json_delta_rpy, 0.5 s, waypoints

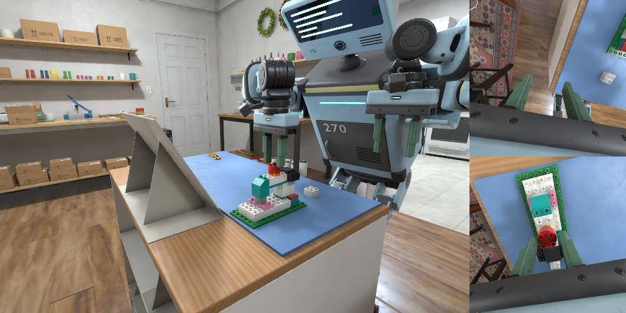R 578 46 143, 0 -1 -100, -3 -100 1, 37. L 452 270 189, 0 0 -100, -3 -100 0, 49. Base. Camera 1020 448 304, -60 -76 -24, -78 62 -2

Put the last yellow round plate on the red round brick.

{"right": {"position": {"x": -31.0, "y": -90.8, "z": 7.5}, "rotation": {"roll": 0.3, "pitch": 0.0, "yaw": -2.5}, "grip": 0.41}, "left": {"position": {"x": -0.1, "y": -0.1, "z": -0.1}, "rotation": {"roll": 0.0, "pitch": 0.1, "yaw": 0.0}}}
